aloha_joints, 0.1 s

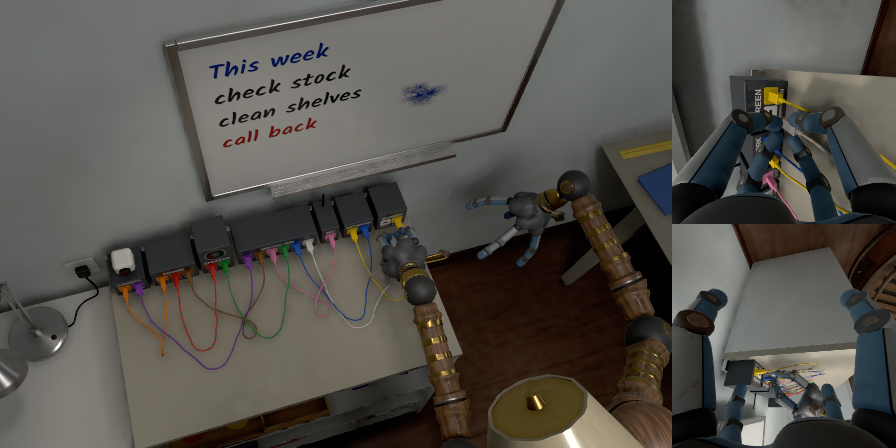R joints 60 57 -68 78 81 -91 -115, 744 -405 94, 9 49 -86, -59 73 36, 195, tips 0 -110 179, 109 0 179, 0 109 179, -109 0 179. L joints -78 40 72 89 -33 -46 48, 821 -122 59, 81 -11 -58, -45 -75 -48, 19, tips 0 23 178, 16 0 175, 0 -16 175, -21 -3 178. Torso joints 297. Base. Camera 67 357 1755, 44 -17 -88, -29 -96 4
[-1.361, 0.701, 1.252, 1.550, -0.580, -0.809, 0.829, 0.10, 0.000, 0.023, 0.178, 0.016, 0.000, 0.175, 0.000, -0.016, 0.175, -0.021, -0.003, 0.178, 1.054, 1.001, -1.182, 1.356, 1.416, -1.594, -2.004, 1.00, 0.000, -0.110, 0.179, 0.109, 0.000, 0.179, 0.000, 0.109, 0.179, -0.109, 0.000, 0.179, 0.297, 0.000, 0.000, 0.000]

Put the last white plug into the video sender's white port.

[-1.361, 0.700, 1.252, 1.550, -0.580, -0.810, 0.829, 0.02, 0.000, 0.018, 0.176, 0.017, 0.000, 0.175, 0.000, -0.016, 0.175, -0.016, 0.002, 0.175, 1.054, 1.001, -1.182, 1.356, 1.416, -1.594, -2.004, 1.00, 0.000, -0.110, 0.179, 0.109, 0.000, 0.179, 0.000, 0.109, 0.179, -0.109, 0.000, 0.179, 0.297, 0.000, 0.000, 0.000]
